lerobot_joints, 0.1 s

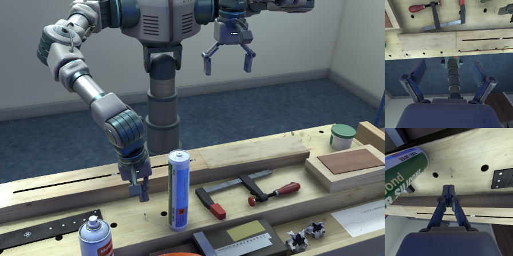R joints 93 25 -115 56 -62 72 -149, 612 -202 68, -10 18 -98, -14 -98 -16, 0. L joints 108 20 -86 84 -76 100 -118, 506 47 332, 3 -1 -100, -6 -100 0, 96. Torso joints 404. Base. Camera 1361 -336 722, -81 28 -51, 31 95 3
{"right_j1.pos": 93.2, "right_j2.pos": 25.3, "right_j3.pos": -115.2, "right_j4.pos": 56.0, "right_j5.pos": -62.0, "right_j6.pos": 71.6, "right_j7.pos": -148.7, "right_grip.pos": 0, "left_j1.pos": 108.3, "left_j2.pos": 19.8, "left_j3.pos": -85.9, "left_j4.pos": 83.9, "left_j5.pos": -76.1, "left_j6.pos": 100.2, "left_j7.pos": -117.7, "left_grip.pos": 100, "t1.pos": 403.8, "forward.pos": 0.0, "left.pos": 0.0, "turn_left.pos": 0.0}

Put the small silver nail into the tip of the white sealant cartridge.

{"right_j1.pos": 93.5, "right_j2.pos": 24.6, "right_j3.pos": -117.0, "right_j4.pos": 58.2, "right_j5.pos": -65.6, "right_j6.pos": 69.4, "right_j7.pos": -148.7, "right_grip.pos": 19, "left_j1.pos": 108.3, "left_j2.pos": 19.9, "left_j3.pos": -86.0, "left_j4.pos": 83.9, "left_j5.pos": -76.1, "left_j6.pos": 100.2, "left_j7.pos": -117.7, "left_grip.pos": 100, "t1.pos": 403.8, "forward.pos": 0.0, "left.pos": -0.1, "turn_left.pos": 0.0}
